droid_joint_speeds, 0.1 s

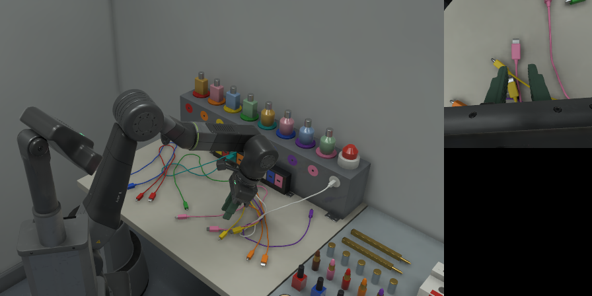R joints 73 34 74 9 94 -158, 162 -432 71, 5 40 -91, 99 -11 0, 27. Torso joints 333. Base. Camera -969 -167 1068, 81 -18 -55, -20 -98 2

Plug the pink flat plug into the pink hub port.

[-0.01, 0.10, 0.21, 0.07, -0.17, -0.04, 0.76, 0.000, 0.000, 0.000, 0.00]
